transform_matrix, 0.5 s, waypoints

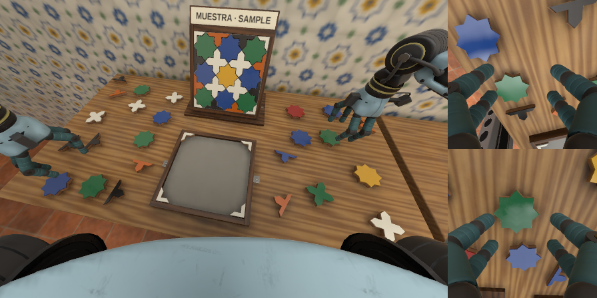R 435 -375 74, -1 0 -100, -100 9 1, 62, tips 19 -39 131, 19 39 131, -19 39 131, -19 -39 131. L 316 424 92, 1 -2 -100, 86 -52 2, 63, tips 19 39 131, 19 -40 131, -19 -40 131, -19 40 131. Base. Head 0 57. Camera 122 0 439, 54 0 -84, 0 -100 0
right matrix: -0.087 -0.996 -0.008 0.435 -0.996 0.087 0.000 -0.375 0.000 0.008 -1.000 0.074; gripper: 0.062; thumb: 0.019 -0.039 0.131; index: 0.019 0.039 0.131; middle: -0.019 0.039 0.131; ring: -0.019 -0.039 0.131
left matrix: 0.515 0.857 0.011 0.316 0.857 -0.515 -0.016 0.424 -0.009 0.018 -1.000 0.092; gripper: 0.063; thumb: 0.019 0.039 0.131; index: 0.019 -0.040 0.131; middle: -0.019 -0.040 0.131; ring: -0.019 0.040 0.131
base: 0.000 0.000 0.000
head: -0.001 1.000

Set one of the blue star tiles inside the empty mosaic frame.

right matrix: -0.105 -0.994 -0.007 0.445 -0.995 0.105 0.001 -0.376 -0.001 0.007 -1.000 0.047; gripper: 0.063
left matrix: 0.310 0.951 -0.004 0.268 0.951 -0.310 -0.003 0.494 -0.004 -0.003 -1.000 0.047
head: -0.004 1.000
